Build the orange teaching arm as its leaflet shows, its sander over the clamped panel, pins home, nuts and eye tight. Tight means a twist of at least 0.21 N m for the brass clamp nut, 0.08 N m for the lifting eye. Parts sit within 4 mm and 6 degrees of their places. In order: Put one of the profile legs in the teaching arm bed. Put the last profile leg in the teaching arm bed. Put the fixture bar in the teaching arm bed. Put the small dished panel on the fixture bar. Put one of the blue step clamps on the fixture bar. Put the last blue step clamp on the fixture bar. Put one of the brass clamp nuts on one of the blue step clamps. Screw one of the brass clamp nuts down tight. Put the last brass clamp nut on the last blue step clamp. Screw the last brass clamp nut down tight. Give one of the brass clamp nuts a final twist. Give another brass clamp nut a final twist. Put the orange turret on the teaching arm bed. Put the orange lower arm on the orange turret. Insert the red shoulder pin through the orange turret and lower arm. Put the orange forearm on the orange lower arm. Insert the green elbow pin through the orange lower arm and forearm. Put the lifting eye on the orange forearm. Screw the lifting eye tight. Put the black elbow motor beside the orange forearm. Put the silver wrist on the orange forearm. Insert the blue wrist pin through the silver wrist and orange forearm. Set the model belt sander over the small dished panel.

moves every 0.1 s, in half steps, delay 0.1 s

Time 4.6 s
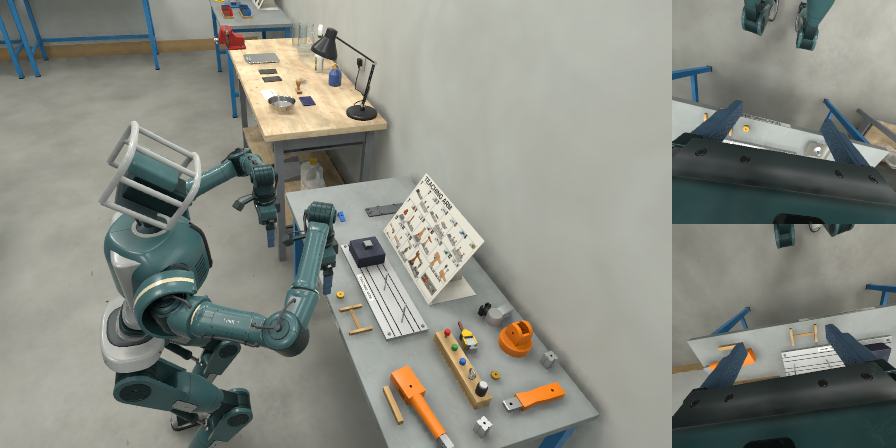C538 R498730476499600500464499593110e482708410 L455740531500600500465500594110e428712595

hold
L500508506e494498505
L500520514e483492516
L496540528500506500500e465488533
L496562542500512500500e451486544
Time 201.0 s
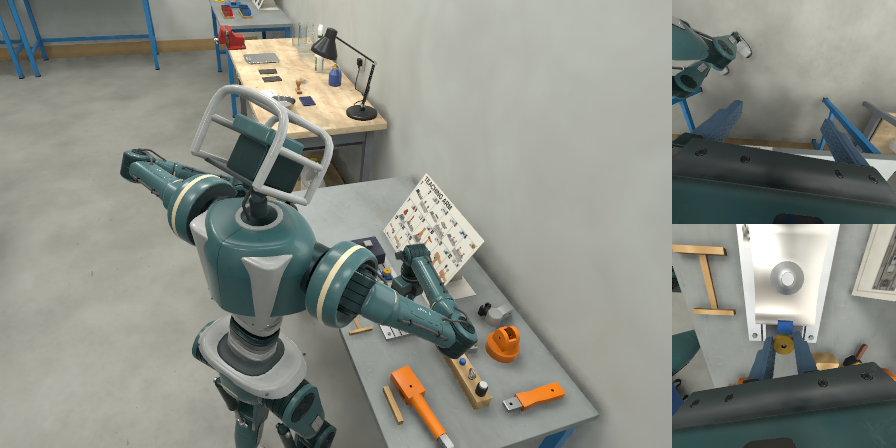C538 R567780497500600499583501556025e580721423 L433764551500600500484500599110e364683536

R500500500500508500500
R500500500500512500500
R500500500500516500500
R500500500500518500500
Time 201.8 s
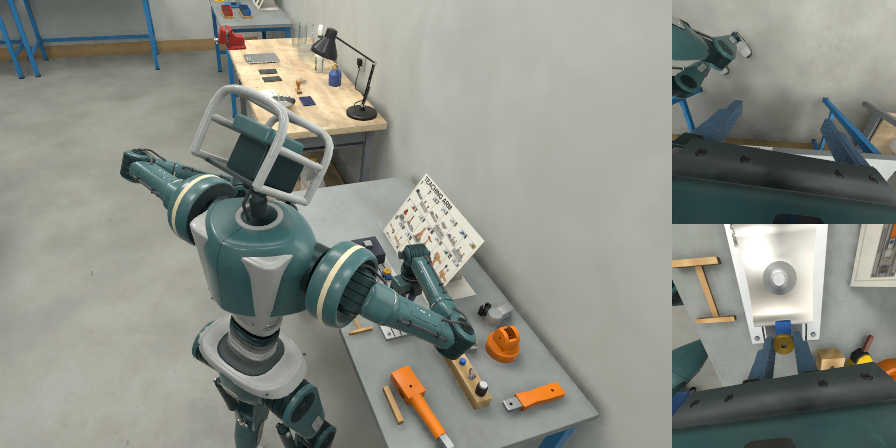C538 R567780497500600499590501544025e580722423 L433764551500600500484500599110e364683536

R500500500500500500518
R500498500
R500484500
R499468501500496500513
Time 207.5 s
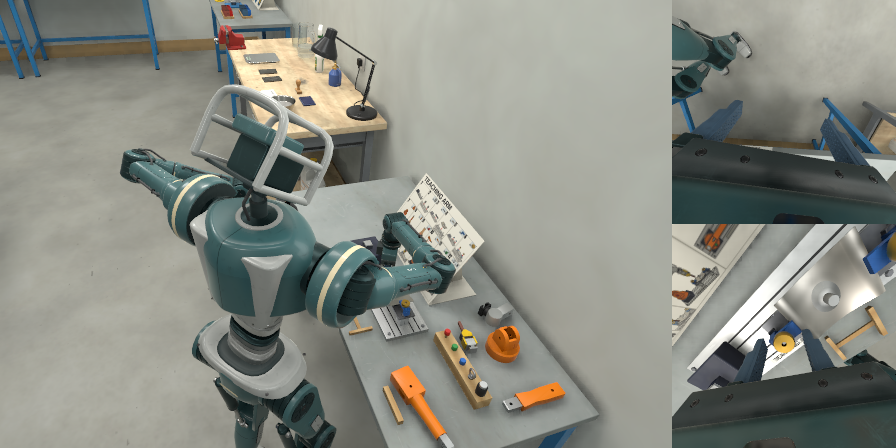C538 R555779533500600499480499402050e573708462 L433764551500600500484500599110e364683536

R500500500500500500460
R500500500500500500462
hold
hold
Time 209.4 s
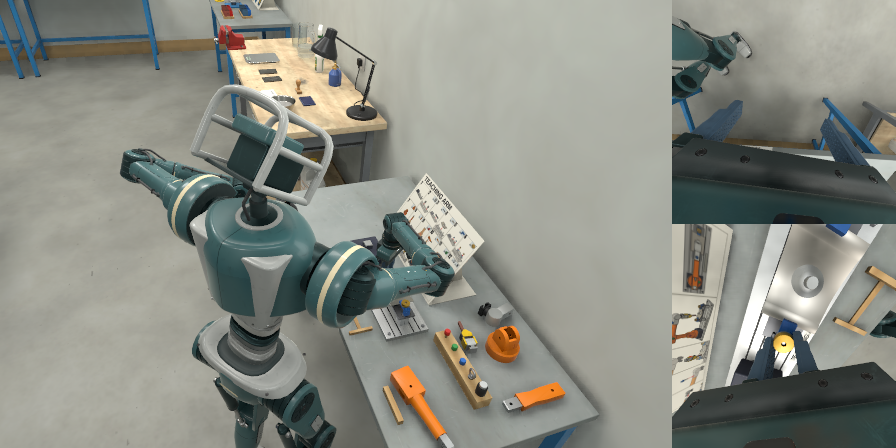C538 R555779533499600499439499421026e572710461 L433764551500600500484500599110e364683536

R501500501500552500500
R501500501500552500500
R501500501500552500500
R500500500500550500500
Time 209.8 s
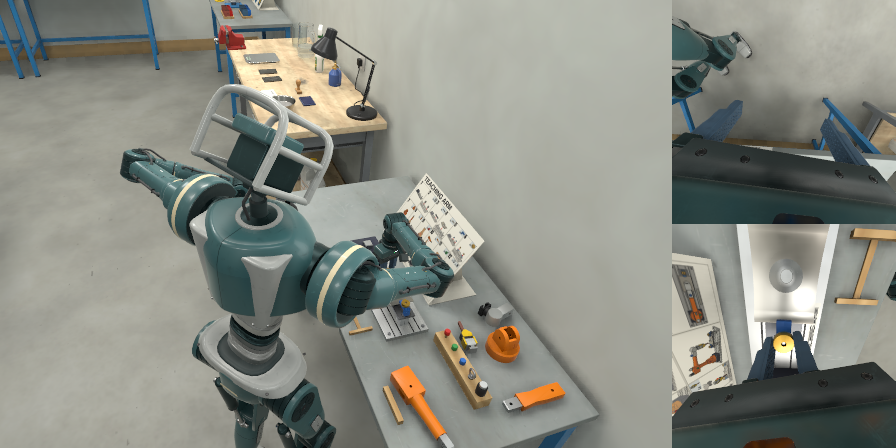C538 R555779533499600499414499448026e572711461 L433764551500600500484500599110e364683536

R500500500500550500500
R500500500500550500500
R500500500500550500500e500502500
R500500500500550500500
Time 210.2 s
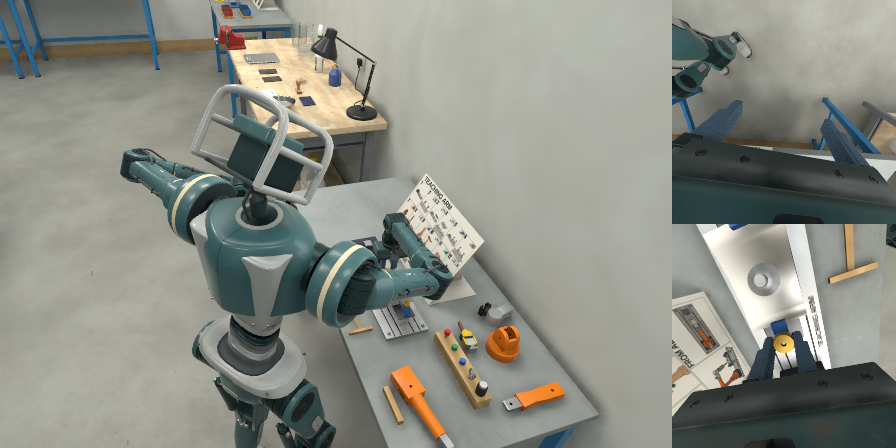C538 R555779533499600499402499482026e571712461 L433764551500600500484500599110e364683536

R500500500500550500500
R499500501500550500500
R499500501500546500500
R499500501500530500500
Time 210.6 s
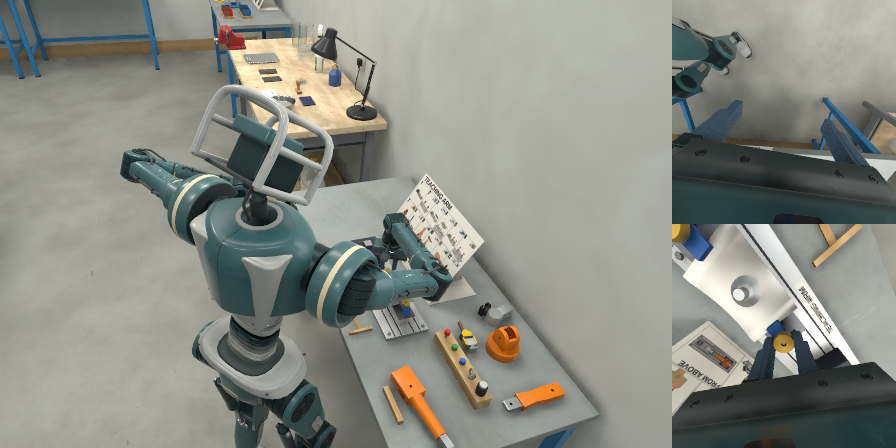C538 R555779533499600499402500522026e571714460 L433764551500600500484500599110e364683536

hold
hold
hold
R499500501500518500500
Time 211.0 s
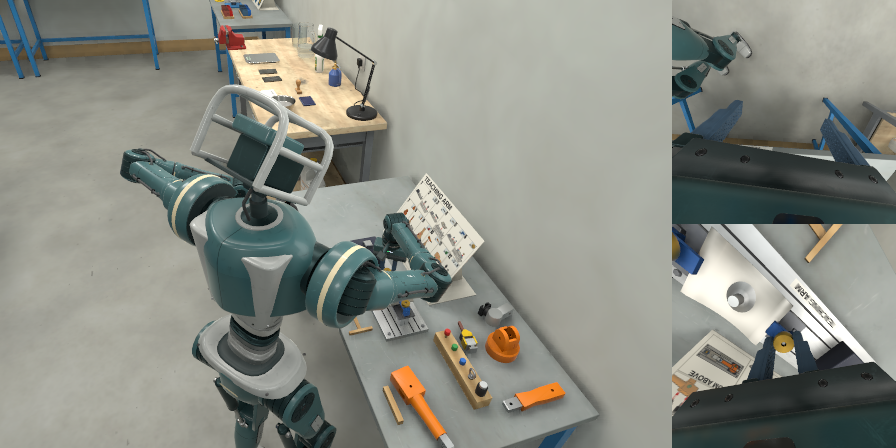C538 R555779533499600499404500527026e571714460 L433764551500600500484500599110e364683536

R499500501500536500500
R499500501500544500500
R499500501500546500500
R499500501500546500500e498500504
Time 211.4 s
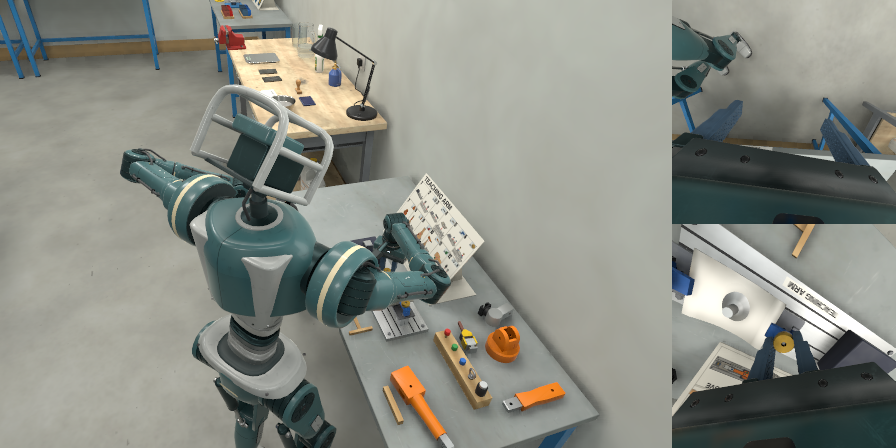C538 R555779533499600499413500550026e570715460 L433764551500600500484500599110e364683536

R499500501499544501500
R499500501499528501500
R499500501500512500500
hold
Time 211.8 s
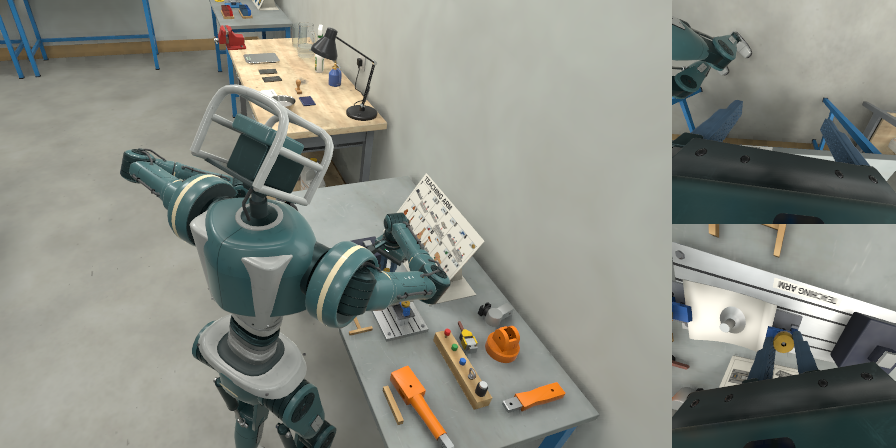C538 R555779533499600499428500569026e570715460 L433764551500600500484500599110e364683536

hold
R499500501500520500500
R499500501500538500500
R499500501500546500500
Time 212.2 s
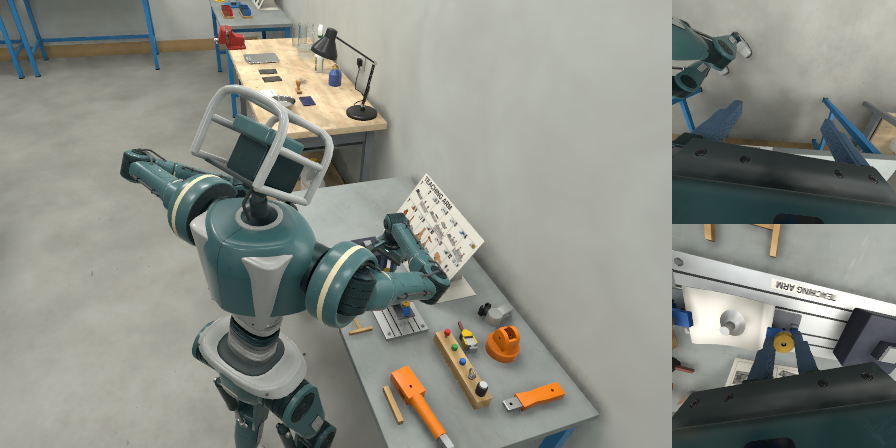C538 R556779533499600499434500575026e570716460 L433764551500600500484500599110e364683536

R499500501500548500500
R497500503500548500500
R497500503500546500500
R496500501500530500500
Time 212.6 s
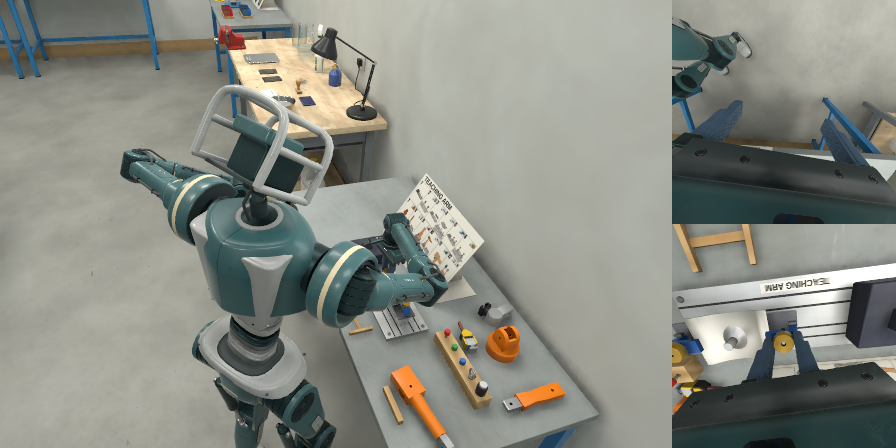C538 R556779533500600499462501592027e569717460 L433764551500600500484500599110e364683536

hold
hold
R497500503501520501500
R497500503501538501500
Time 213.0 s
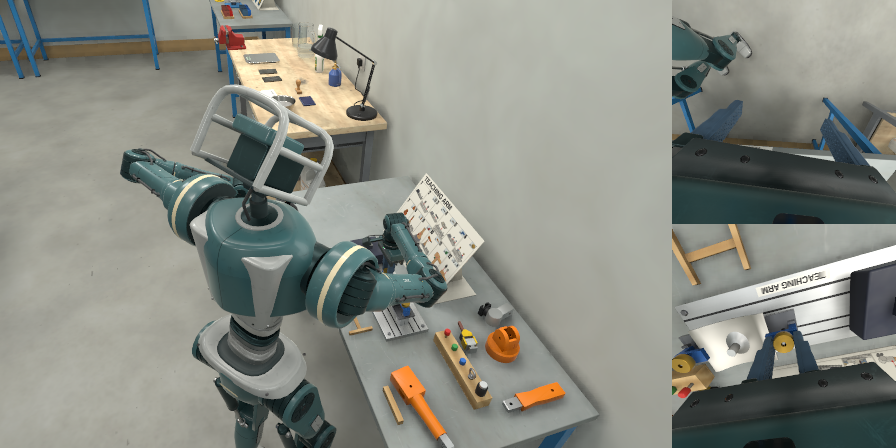C538 R556779533500600499475501597027e568718459 L433764551500600500484500599110e364683536

R497500503501546501500
R497500503500546500500e499500501
R497500503500546500500
R500500503500542500500
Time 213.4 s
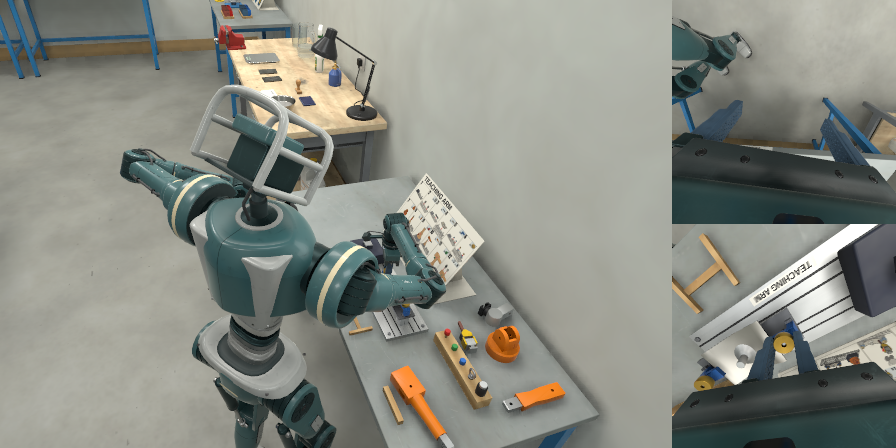C538 R555779532500600498504502600026e568719459 L433764551500600500484500599110e364683536

R500500503501528501500
hold
hold
R500500503500518500500
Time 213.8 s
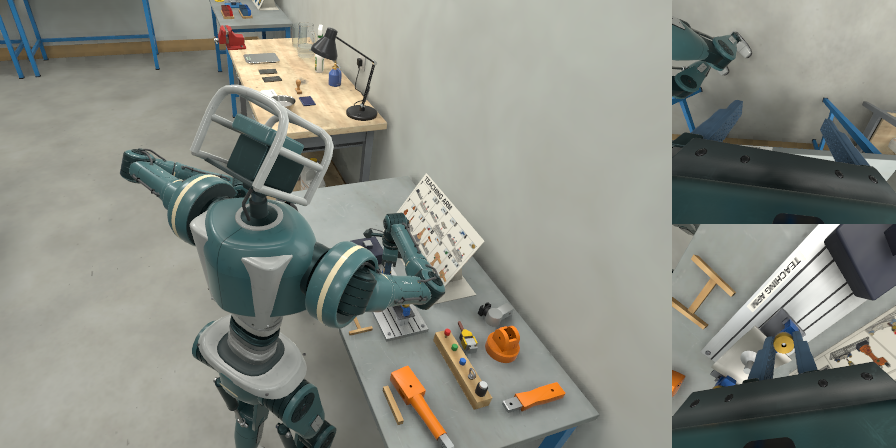C538 R555779532499600499519502598025e567720459 L433764551500600500484500599110e364683536

R500500503500532500500
R500500503500526500500
hold
hold
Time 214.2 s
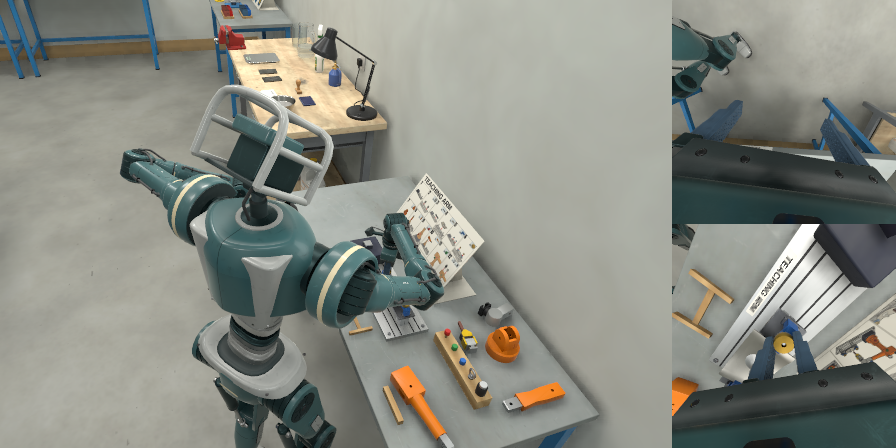C538 R555779532499600498532502595025e567721459 L433764551500600500484500599110e364683536

R500500503500504500518
R500498503
R500486500
R502472496500496500509
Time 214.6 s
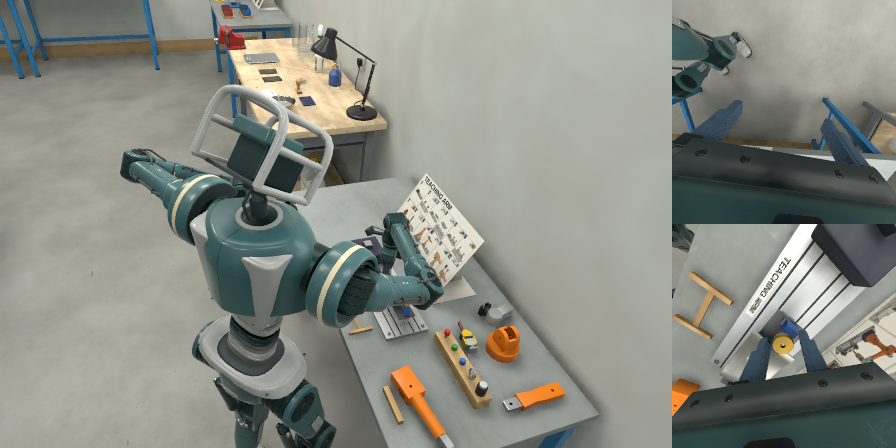C538 R555778533499600498533502594043e567720459 L433764551500600500484500599110e364683536

R508460479500484500500
R514458459500470500500
R522466438500456500500
R523478426500444500500
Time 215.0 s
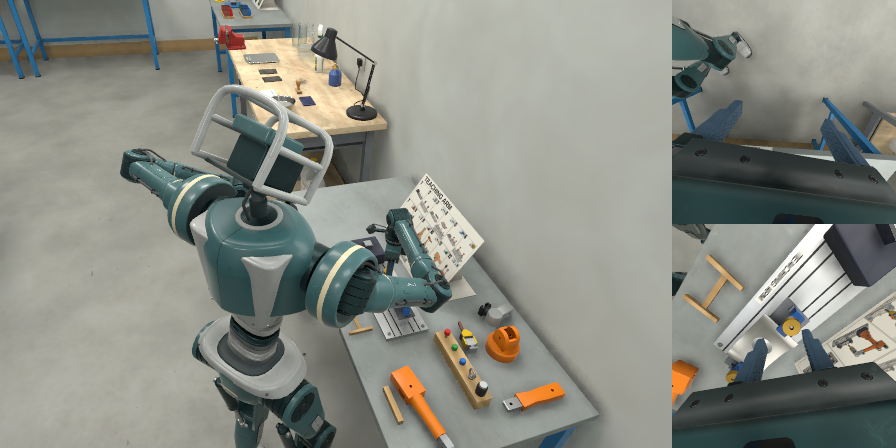C538 R557771527500600499519501598049e571719455 L433764551500600500484500599110e364683536

R525486419500438500500
R526492420500436500500
R526498423499438501500e536478427
R523504426499440501500e532476429
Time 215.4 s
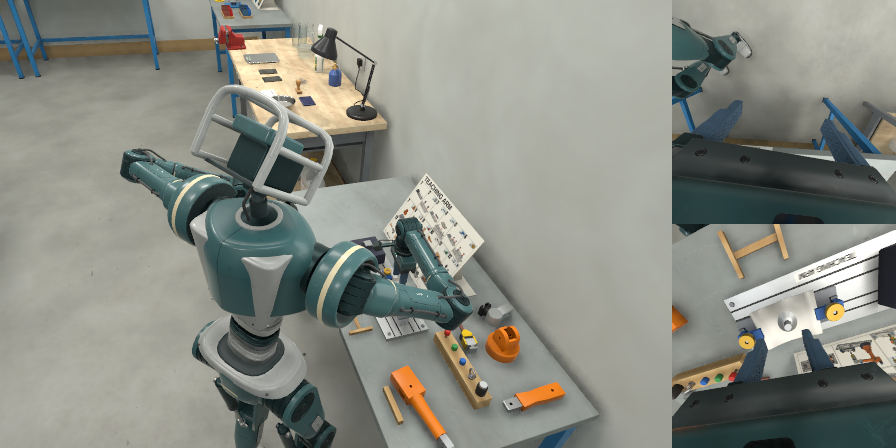C538 R563768511500600500475500597049e580716440 L433764551500600500484500599110e364683536

R522512436499450499500
R516520447499464499500
R511522468500480500500
R506520486500492500500
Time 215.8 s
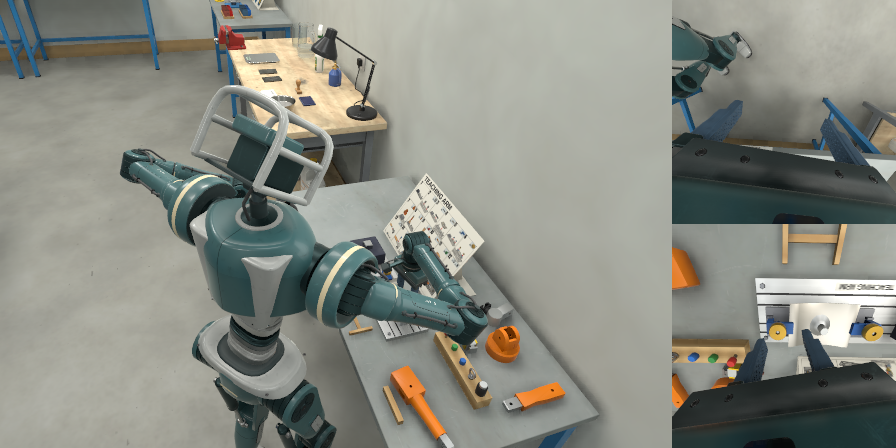C538 R566771498500600499445501584049e585713427 L433764551500600500484500599110e364683536

R502512496
hold
hold
R500500500
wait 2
R503516500499500501500
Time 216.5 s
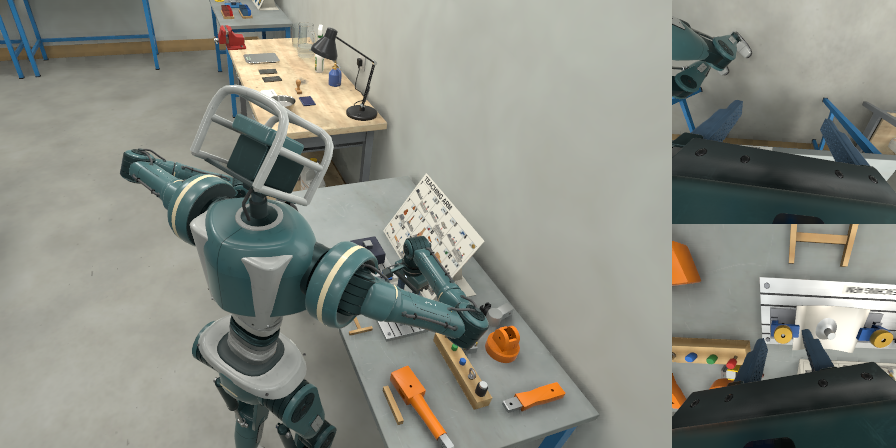C538 R567773497500600499444501583049e585713425 L433764551500600500484500599110e364683536

R503530500
R501532499
R501524499
R500514500
